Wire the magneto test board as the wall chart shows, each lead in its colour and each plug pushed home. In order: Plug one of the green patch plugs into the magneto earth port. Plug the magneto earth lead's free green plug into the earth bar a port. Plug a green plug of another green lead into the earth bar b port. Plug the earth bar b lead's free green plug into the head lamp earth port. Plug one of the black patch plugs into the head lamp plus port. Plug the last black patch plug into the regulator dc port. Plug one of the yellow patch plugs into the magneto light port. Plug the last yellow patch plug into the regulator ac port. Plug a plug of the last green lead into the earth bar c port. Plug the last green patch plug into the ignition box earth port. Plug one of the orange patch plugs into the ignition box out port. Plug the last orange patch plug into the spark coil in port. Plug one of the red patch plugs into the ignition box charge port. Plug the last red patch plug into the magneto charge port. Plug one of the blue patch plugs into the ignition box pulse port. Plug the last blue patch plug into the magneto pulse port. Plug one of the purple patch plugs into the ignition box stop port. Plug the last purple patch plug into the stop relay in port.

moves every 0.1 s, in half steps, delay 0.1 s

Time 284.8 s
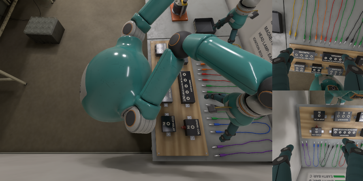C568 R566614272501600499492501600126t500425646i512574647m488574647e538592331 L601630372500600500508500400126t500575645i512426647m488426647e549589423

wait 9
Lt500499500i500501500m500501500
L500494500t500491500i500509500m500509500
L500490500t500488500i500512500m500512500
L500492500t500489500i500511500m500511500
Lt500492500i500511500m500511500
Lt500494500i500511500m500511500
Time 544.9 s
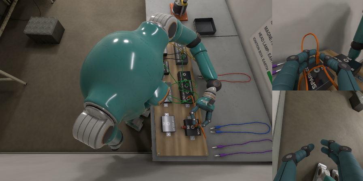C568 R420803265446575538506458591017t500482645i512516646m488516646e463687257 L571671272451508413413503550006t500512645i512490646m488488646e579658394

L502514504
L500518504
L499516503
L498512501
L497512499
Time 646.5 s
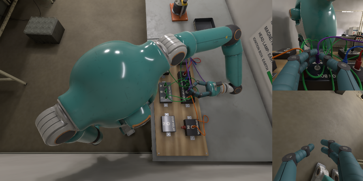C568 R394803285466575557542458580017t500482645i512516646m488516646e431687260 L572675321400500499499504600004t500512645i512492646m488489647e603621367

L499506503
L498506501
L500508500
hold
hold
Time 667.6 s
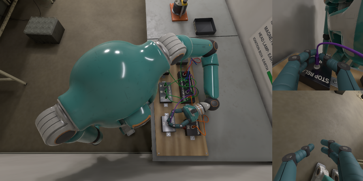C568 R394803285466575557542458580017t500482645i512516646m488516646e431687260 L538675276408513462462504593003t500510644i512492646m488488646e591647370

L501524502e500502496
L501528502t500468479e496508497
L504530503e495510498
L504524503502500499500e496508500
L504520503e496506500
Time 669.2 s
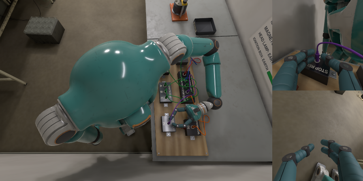C568 R394803285466575557542458581017t500482645i512516646m488516646e431687260 L545675277409516462462503593017t500518646i512483646m488484647e594641370

L536436475511500474500
L532432466513500469500i500501500
L528430459512500467500
L525430456512498467500t500504500i500496500m500495500e538424456
L525428456513498469500t500513500i500487500m500487500e534428451
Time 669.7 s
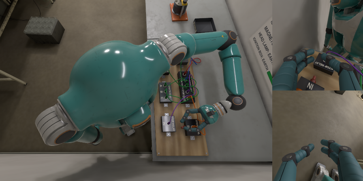C568 R394803285466575557542458580017t500482645i512516646m488516646e430687260 L554660270415540465463503593017t500518645i512483647m488484647e603626365

L527428457513500469500t500520500i500479500m500480500
L529426460512500471500t500522500i500478500m500478500
L529426465511498474500
L528428472509498478500
L526436480507500483500
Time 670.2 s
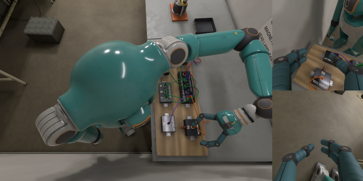C568 R394803285466575557542458580017t500482645i512516646m488516646e431687260 L562638259433568471464503593066t500542646i512459647m488459647e611608348

L523448488505500488500
L520458494504500494500
L510476497503500496500
hold
L500502500
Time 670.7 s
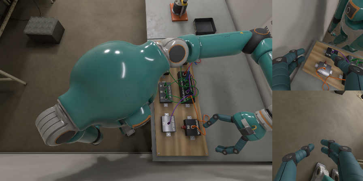C568 R394803285466575557542458580017t500482645i512516646m488516646e431687260 L567628256439575474464502593069t500544645i512458647m488457647e612604343

hold
hold
hold
hold
hold
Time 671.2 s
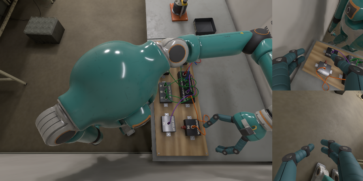C568 R394803285466575557542458580017t500482645i512516646m488516646e431687260 L567628256439575474464502593069t500544645i512458647m488457647e612604343

hold
hold
hold
hold
hold
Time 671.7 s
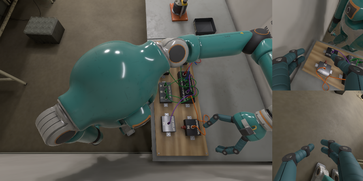C568 R394803285466575557542458580017t500482645i512516646m488516646e431687260 L567628256439575474464502593069t500544645i512458647m488457647e612604343

done
